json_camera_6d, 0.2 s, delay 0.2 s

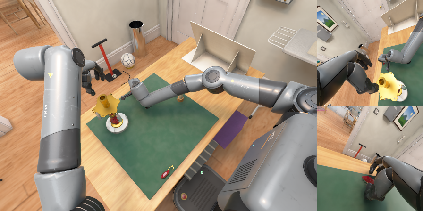R -157 -95 949, -8 35 93, -31 -90 31, 16, tips 17 23 107, 26 69 109, 6 44 74, -13 40 66. L -234 -79 560, 3 53 85, -15 84 -52, 57, tips 17 -10 123, 27 -83 125, 6 -83 124, -13 -40 67. Camera 762, -3 -54 -84
{"right": {"position": [-0.157, -0.095, 0.949], "rotation": [-0.949, 0.263, -0.176, -0.307, -0.899, 0.313], "gripper": 0.016, "thumb": [0.017, 0.023, 0.107], "index": [0.026, 0.069, 0.109], "middle": [0.006, 0.044, 0.074], "ring": [-0.013, 0.040, 0.066]}, "left": {"position": [-0.234, -0.079, 0.560], "rotation": [0.989, 0.110, -0.101, -0.147, 0.841, -0.521], "gripper": 0.057, "thumb": [0.017, -0.010, 0.123], "index": [0.027, -0.083, 0.125], "middle": [0.006, -0.083, 0.124], "ring": [-0.013, -0.040, 0.067]}}

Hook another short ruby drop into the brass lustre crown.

{"right": {"position": [-0.157, -0.093, 0.952], "rotation": [-0.949, 0.263, -0.176, -0.307, -0.900, 0.311], "gripper": 0.014, "thumb": [0.017, 0.026, 0.108], "index": [0.026, 0.066, 0.109], "middle": [0.006, 0.044, 0.075], "ring": [-0.013, 0.041, 0.066]}, "left": {"position": [-0.234, -0.079, 0.560], "rotation": [0.989, 0.110, -0.101, -0.147, 0.841, -0.521], "gripper": 0.057, "thumb": [0.017, -0.010, 0.124], "index": [0.027, -0.084, 0.124], "middle": [0.006, -0.083, 0.125], "ring": [-0.013, -0.040, 0.067]}}
